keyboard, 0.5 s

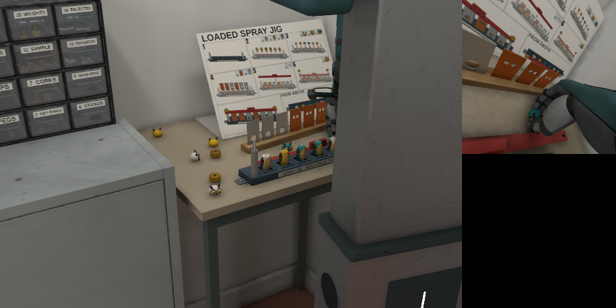R 269 534 1284, 2 100 0, 8 0 100, 22, tips 15 28 125, 24 65 125, 7 65 126. Base. Camera 551, -1 42 91, 100 2 0

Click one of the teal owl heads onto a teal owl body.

> x16 thumb 0 4 -2 index -1 -2 -1 middle 0 -2 -1
